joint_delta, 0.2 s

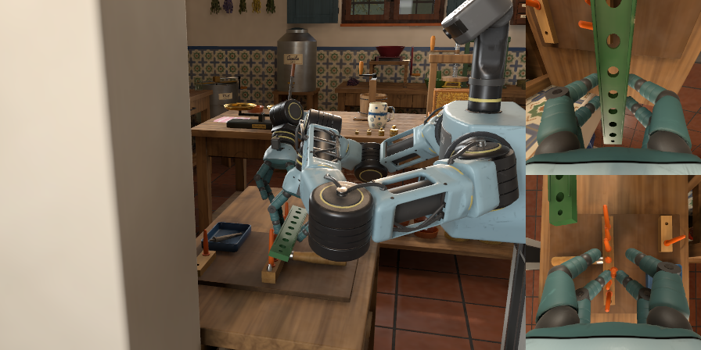R joints 52 26 -34 96 78 -101 50, 498 -71 171, 0 53 -84, 100 2 1, 32, tips 19 -24 131, 19 24 131, -19 10 132, -19 -10 133. L joints 79 44 -69 126 75 -103 80, 419 122 169, 26 1 -97, -96 -4 -26, 31, tips 19 23 130, 19 -24 131, -19 -24 131, -19 23 130. Torso joints 649. Base. Camera 209 1132 579, 25 -93 -27, -97 -26 -1

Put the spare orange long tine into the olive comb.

R467516502529502507498500i500500500m500486494r500515493 L501499500499500499500485t500469485i500549465m500548465r500453469
